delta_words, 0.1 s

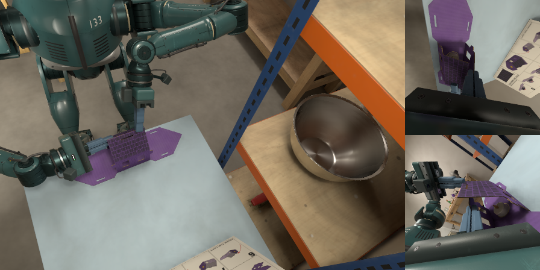R -152 730 391, 82 9 56, 34 72 -60, 1. L -71 683 417, 2 81 -59, 40 -55 -74, 1. Base. Camera 824, 14 85 51, 99 -16 0

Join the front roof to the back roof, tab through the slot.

R left 2 down 1 away 2 tipaway 0 close 1 L right 3 down 3 near 1 tipnear 1 cw 1 tipright 1 close 1 B500500500
